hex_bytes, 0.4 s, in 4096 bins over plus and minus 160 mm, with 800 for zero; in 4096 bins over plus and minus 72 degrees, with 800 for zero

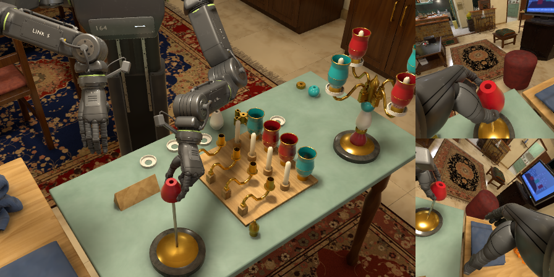R -251 722 818, 0 100 0, 9 0 -100, 81, tips 13 -10 103, 18 89 104, 3 90 105, -11 90 102, -24 88 86. L -87 827 739, -47 83 -28, -52 -1 85, 30, tips 13 -10 104, 12 -69 105, 5 -38 52, -9 -36 47, -19 -35 42. Base. Camera 1090, 0 67 74, 100 1 0

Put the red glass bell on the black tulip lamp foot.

8008008008008008000008008008008008008008008008008008008008008008005ED7F4B16800800800D15800800800800800800800800800800800800800800800800800800
